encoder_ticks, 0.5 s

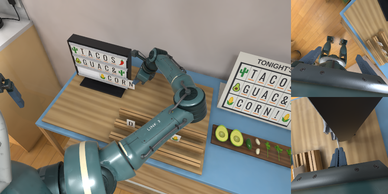R joints -54 110 36 78 131 -60 -64, 499 -458 128, 26 36 -89, 82 -58 0, 1. L joints 131 15 -83 101 -48 97 -89, 289 -7 379, 0 0 -100, 0 -100 0, 110. Torso joints 419. Base. Camera -98 -272 832, 56 -23 -80, -30 -95 7
1438,3302,2458,2936,3537,1363,1317,1,3535,2216,1099,3193,1504,3157,1038,110,419,0,0,2048

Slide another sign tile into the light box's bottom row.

1416,3337,2467,2936,3553,1386,1336,0,3535,2216,1099,3192,1504,3157,1038,110,419,0,0,2048
